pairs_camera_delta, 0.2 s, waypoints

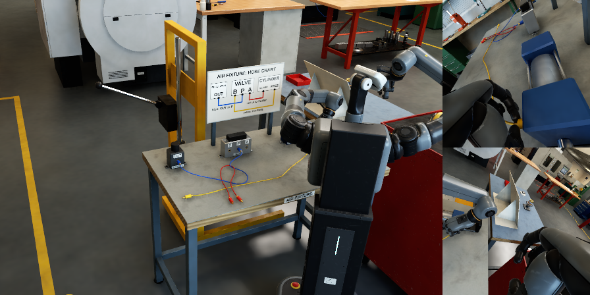R 727 -229 1955, -7 88 47, 14 -45 88, 12, tips 17 26 107, 26 67 109, 6 44 75, -13 40 67. L 501 -54 2310, -5 83 55, 66 -39 65, 0, tips 17 -36 106, 25 -56 108, 6 -43 68, -13 -41 60. Base. Camera 1070, 3 -88 -48

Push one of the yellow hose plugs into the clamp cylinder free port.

R: position x=+1 y=+0 z=-1 rotation rx=-0.4 ry=+0.3 rz=+0.2 grip=-1 thumb thumb_x=+0 thumb_y=+0 thumb_z=+0 index index_x=+0 index_y=+0 index_z=+0 middle middle_x=+0 middle_y=+0 middle_z=-1 ring ring_x=+0 ring_y=+1 ring_z=+0 | L: position x=+0 y=+0 z=+0 rotation rx=+0.6 ry=+0.4 rz=+0.5 grip=+6 thumb thumb_x=+1 thumb_y=+5 thumb_z=+1 index index_x=+0 index_y=-6 index_z=+0 middle middle_x=+0 middle_y=-1 middle_z=+6 ring ring_x=+0 ring_y=+0 ring_z=+6 | base forward=+0 left=+0 turn_left=+0.0
